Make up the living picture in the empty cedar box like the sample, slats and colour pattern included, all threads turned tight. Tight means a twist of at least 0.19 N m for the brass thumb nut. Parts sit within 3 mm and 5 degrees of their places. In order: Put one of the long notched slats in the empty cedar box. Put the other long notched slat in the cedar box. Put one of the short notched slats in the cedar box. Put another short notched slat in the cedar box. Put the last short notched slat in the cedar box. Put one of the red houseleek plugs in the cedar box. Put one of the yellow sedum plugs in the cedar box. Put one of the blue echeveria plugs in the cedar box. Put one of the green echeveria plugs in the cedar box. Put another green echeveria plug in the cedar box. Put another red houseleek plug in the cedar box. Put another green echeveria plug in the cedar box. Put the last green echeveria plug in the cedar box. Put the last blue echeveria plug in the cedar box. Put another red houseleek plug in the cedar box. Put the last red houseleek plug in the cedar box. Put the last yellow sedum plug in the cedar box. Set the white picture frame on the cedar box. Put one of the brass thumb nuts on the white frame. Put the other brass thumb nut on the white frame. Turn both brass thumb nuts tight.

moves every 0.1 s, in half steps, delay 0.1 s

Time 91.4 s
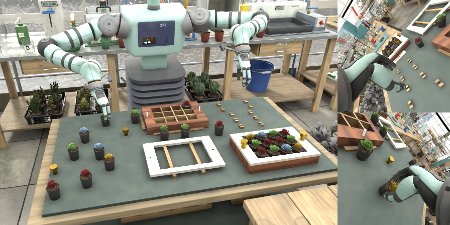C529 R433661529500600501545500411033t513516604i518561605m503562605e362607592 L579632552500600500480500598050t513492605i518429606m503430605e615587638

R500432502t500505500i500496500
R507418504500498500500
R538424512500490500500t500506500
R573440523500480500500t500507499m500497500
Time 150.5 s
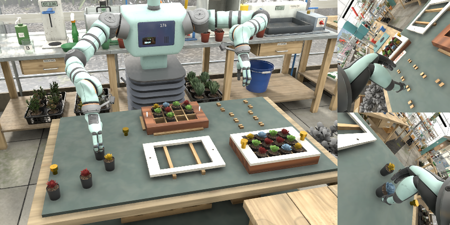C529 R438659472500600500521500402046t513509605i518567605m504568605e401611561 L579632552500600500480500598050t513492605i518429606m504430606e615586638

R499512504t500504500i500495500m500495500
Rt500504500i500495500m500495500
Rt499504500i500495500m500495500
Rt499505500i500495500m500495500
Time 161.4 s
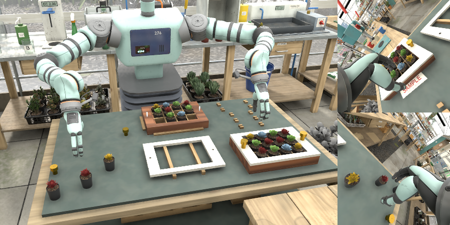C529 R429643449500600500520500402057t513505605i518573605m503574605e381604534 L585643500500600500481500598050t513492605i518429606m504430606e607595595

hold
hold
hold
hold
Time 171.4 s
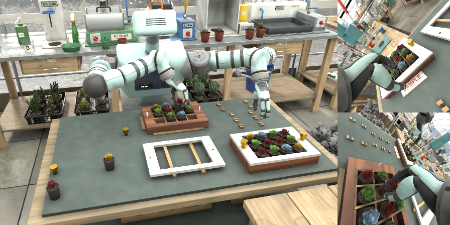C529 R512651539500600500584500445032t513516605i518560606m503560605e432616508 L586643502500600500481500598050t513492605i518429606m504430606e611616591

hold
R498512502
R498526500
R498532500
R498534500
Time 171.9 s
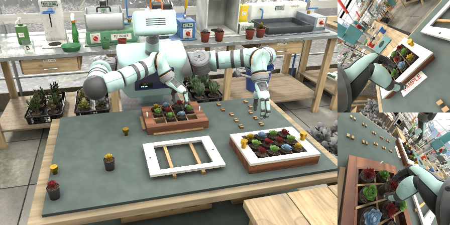C529 R512654538500600500584500445032t513516605i518560606m503560605e432619508 L586643502500600500481500598050t513492605i518429606m504430606e611616591

R498526502
R498514502
R498504502
hold
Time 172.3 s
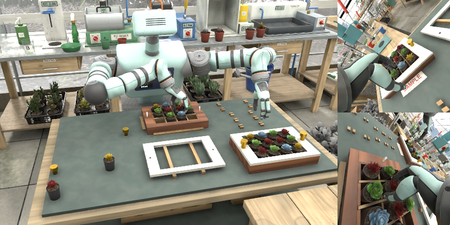C529 R512660538500600500584500445032t513516605i518560606m503560605e432624507 L586643502500600500481500598050t513492605i518429606m504430606e611616591

hold
hold
R498498502t500505499i500496499m500498500
R498500502t500501500i500499500m500499500
Rt500499500i500501500m500501500
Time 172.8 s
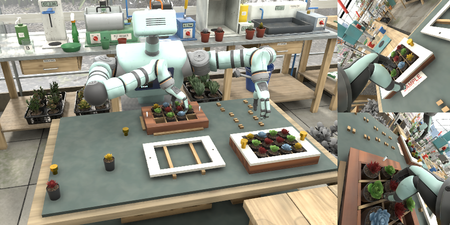C529 R512661538500600500584500445032t512515605i518560605m503560605e432624507 L586643502500600500481500598050t513492605i518429606m504430606e611616591

Rt500499500i500502500m500502500
Rt500498500i500503500m500503500
R498498502t500497500i500504500m500503500
Rt501492500i500511500m500508500
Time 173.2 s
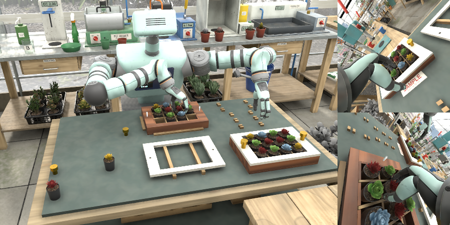C529 R512661538500600500584500445035t512514605i518561605m503562605e432624507 L586643502500600500481500598050t513492605i518429606m504430606e611616591

R498492502t501486499i500517499m500512500
R497476504t501485499i500516499m501512500
R496456501t500494500i500506500e498478502
R488434490498502500500t500501500i500498500m500502500e483464503
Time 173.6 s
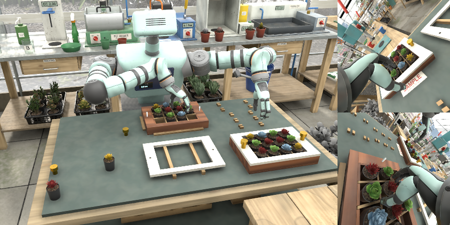C529 R512657538500600500584500445063t513501604i518578605m503574605e432622508 L586643502500600500481500598050t513492605i518429606m504430606e611616591

R476422475498504500500e466454506
R451446448500510500500t500503500i500497500e432482503
R427480423500516500500e404516502
R417496411500518500500e397530507
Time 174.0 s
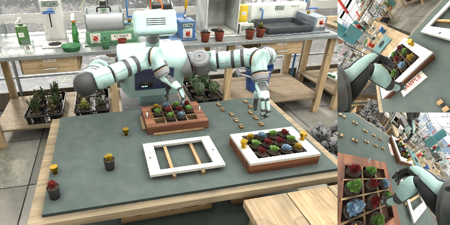C529 R504645529500600500580500440059t513503604i518575605m503575605e423615508 L586642502500600500481500598050t513492605i518429606m504430606e611616591

R418502409500518500500
R420502409500518502500
R419500411498518502500
R417500411498520500500
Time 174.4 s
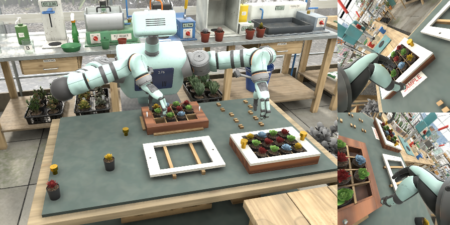C529 R489646511500600500573500431058t513504604i518574605m503575605e401620511 L586643501500600500481500598050t513492605i518429606m504430606e612616591

R417502411500520500500
R418502409500518502500e448524527
R420502409498518502500
R419502411498518502500
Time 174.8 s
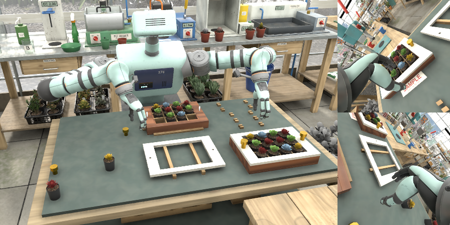C529 R469647488500600500561500421058t513504604i518574605m503575605e385625518 L586643502500600500481500598050t513492605i518429606m504430606e612616591

R419500411498518502500
R420500409498520500500
R420502409500520500500
R419502411500518500500
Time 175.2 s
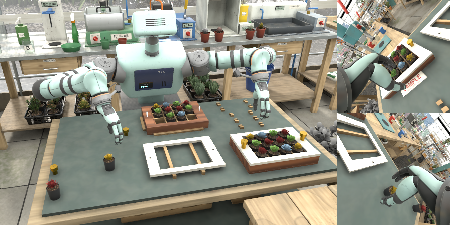C529 R451648467500600500549500413058t513504604i518574605m503575605e378627523 L586642502500600500481500598050t513492605i518429606m504430606e612616591

R422500410498518502500
R422500410498518502500
R422502410498518502500
R422502410498520502500
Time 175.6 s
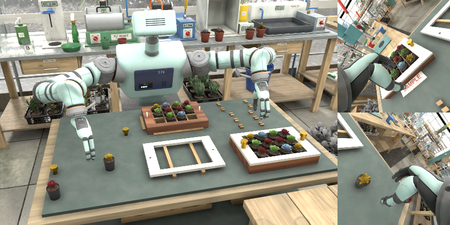C529 R433648447500600501537501407058t513504604i518574605m503575605e378628522 L586642502500600500481500598050t513492605i518429606m504430606e612616591

R423500412498520500500
R431500422498516500500
R443500434498514502500
R462498454497510504500
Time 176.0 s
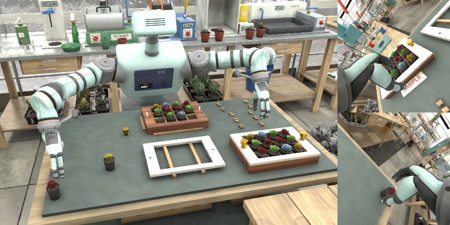C529 R418649430501600501526501403058t513504604i518574605m503575605e386629517 L585642502500600500481500598050t513492605i518429606m504430606e612616591

R481496474498506502500
R494496489
hold
hold
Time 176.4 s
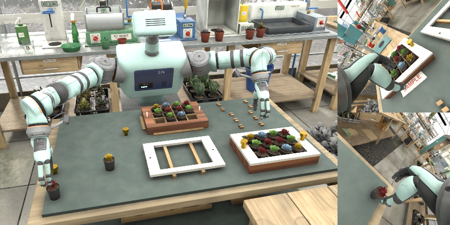C529 R412649422500600500521500402058t513504604i518574605m503575605e392627514 L586642502500600500481500598050t513492605i518429606m504430606e612616591

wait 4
R501496504
hold
hold
R501512504t500503500i500496500m500497500
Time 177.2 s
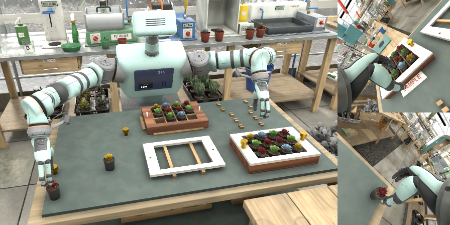C529 R413649422500600500521500402058t513504604i518574605m503575605e392627514 L586642502500600500481500598050t513492605i518429606m504430606e612616591

R501528506t500506500i500494500m500495500
R498540508i500494500m500495500
R497546507t500505500i500494500m500495500
R497538506t500505500i500495500m500495500
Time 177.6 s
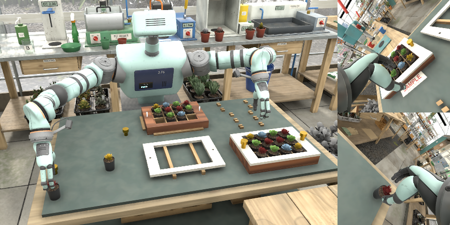C529 R413655423500600500521500402049t513508604i518569605m503571605e390630515 L586643502500600500481500598050t513492605i518429606m504430606e612616591

R499526506t500505500i500495500m500495500
R501512506t500504500i500495500m500495500
Rt500504500i500496500m500495500
Rt500504500i500496500m500495500
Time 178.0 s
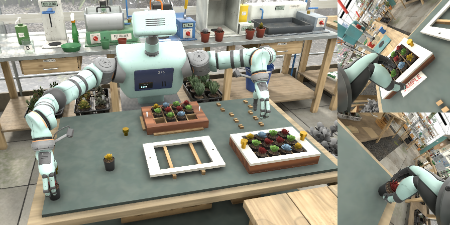C529 R412662423500600500521500402038t513513604i518563605m503565605e388634516 L585642502500600500481500598050t513492605i518429606m504430606e612616591

Rt500504500i500496500m500495500
Rt500499500i500501500m500495500
Rt500504500i500499500m500499500
Rt500509499i500496499m500499499
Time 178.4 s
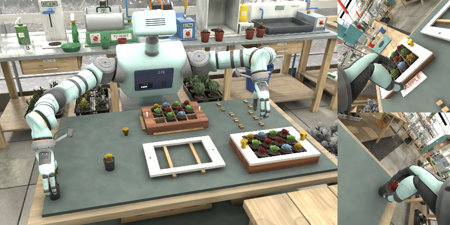C529 R413662423500600500521500402033t513515605i518560605m503561606e388634516 L586642502500600500481500598050t513492605i518429606m504430606e612616591

R500492502t500509499
R500476502t500507499m500497499
R499456504
R499432504
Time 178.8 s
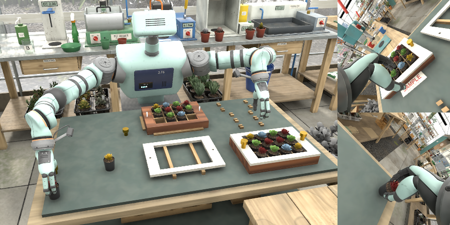C529 R413660423500600500521500402032t513516605i518560605m503561605e389633516 L585643501500600500481500598050t513492605i518429606m504430606e611616591

R504416509i500496500
R528422536498494500500t500507499
R551442565500486500500
R565466586500480500500i499495499m501496499
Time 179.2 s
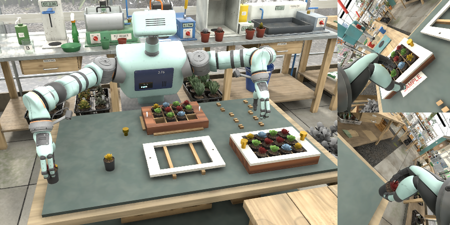C529 R415645426500600499523499403032t513516605i518560605m503561605e389627516 L586643502500600500481500598050t513492605i518429606m504430606e611616591

R573486595500478500500t500508499
R579496601502478500500t500509499i499494499
R580500601502478498500
R580498601502476498500i500495499
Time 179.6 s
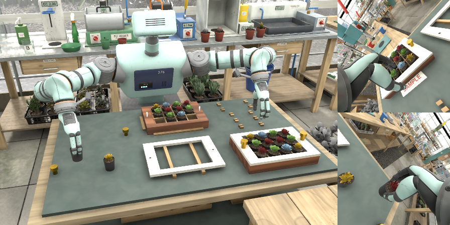C529 R431641446499600498537499407032t513516605i518560605m504561605e380627521 L585642502500600500481500598050t513492605i518429606m504430606e611616591

R580498601502476498500
R580498601502476498500
R579498601502476498500
R579498601502476498500
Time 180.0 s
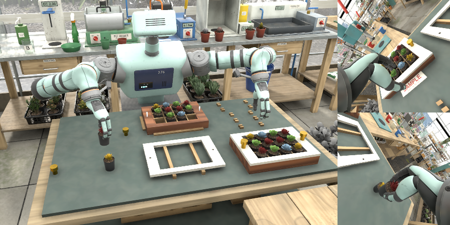C529 R448641467499600498552499415032t513516605i518560605m504561605e377626524 L586642502500600500481500598050t513492605i518429606m504430606e612617591

R580498601502476498500
R580498601504476499500
R580498601502478500500
R580498601502478500500
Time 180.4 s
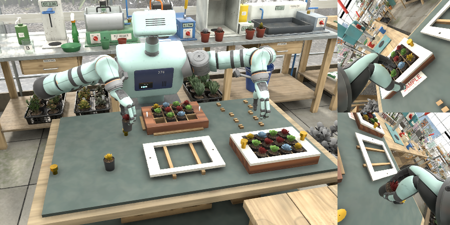C529 R465641489500600499566499425032t513516605i518560605m504561605e381623521 L586643502500600500481500598050t513492605i518429606m504430606e611617591

R580496603502476498500
R580496603502476498500
R577502596502478498500
R559524574502482498500
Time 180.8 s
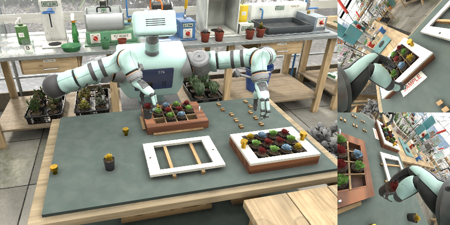C529 R483641511499600499578500437032t513516605i518560605m504561605e394619514 L586643502500600500481500598050t513492605i518429606m504430606e612617591

R537544552500488498500t501509498
R515544527500494498500
R502532509e505538495
R497516504
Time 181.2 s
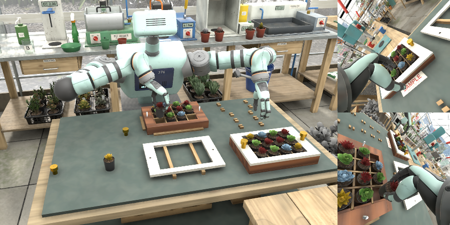C529 R492648522500600499583500445032t513516605i518560605m504561605e404621510 L586643502500600500481500598050t513492605i518429606m504430606e611617591

hold
hold
hold
hold
hold
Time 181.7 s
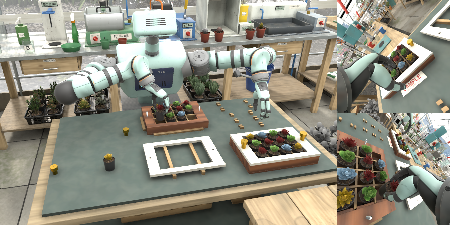C529 R492651523500600499583499445032t513516604i518560605m504561605e404624510 L586643502500600500481500598050t513492605i518429606m504430606e612616591

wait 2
R496498499
hold
R498496502
hold
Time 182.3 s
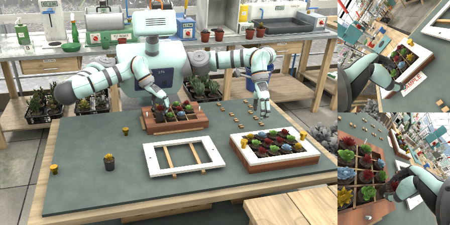C529 R491651522500600499583499445032t513516604i518560605m504561605e404624510 L586643502500600500481500598050t513492605i518429606m504430606e611616591

hold
R497512504
R497526504
R497532504
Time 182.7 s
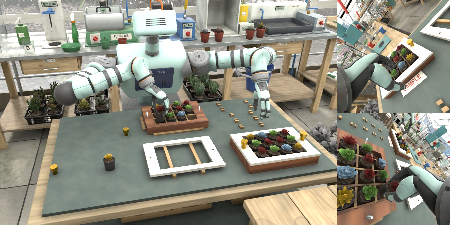C529 R491653523500600499583499445032t513516604i518560605m504561605e404625510 L586643502500600500481500598050t513492605i518429606m504430606e611616591

R497534504
R497526504
R498514502
R498504502
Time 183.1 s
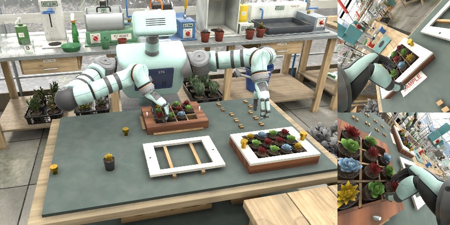C529 R491660523500600499583499445032t513516604i518560605m504561605e403631510 L586643502500600500481500598050t513492605i518429606m504430606e611616591

hold
hold
R500498502t501507499i500496499m500497499
Rt500502500i500499500m500499500
Rt500499500i500501500m500501500
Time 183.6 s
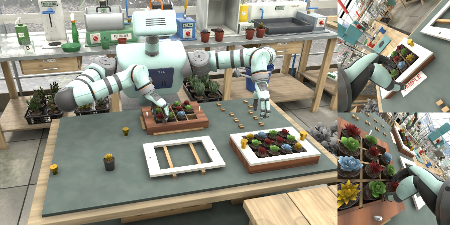C529 R491661523500600499583499445032t513516604i518560605m504561605e403631510 L586643502500600500481500598050t513492605i518429606m504430606e611616591

R498498502t500499500i500501500m500502500
Rt500498500i500502500m500502500
Rt500498500i500503500m500503500
R498496502t500494500i500508500m500507500
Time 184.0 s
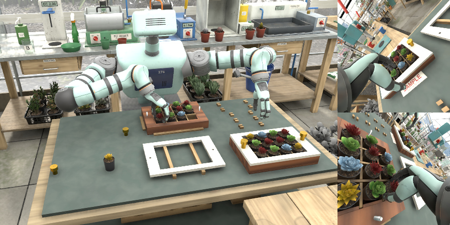C529 R491661523500600499583499445035t513514605i518561605m504562605e403632510 L586643502500600500481500598050t513492605i518429606m504430606e611616591

R498492502t500488500i500514500m500513500
R500478502t500490500
R498460502t500495500i500506500m500506500
R493438495e495466503
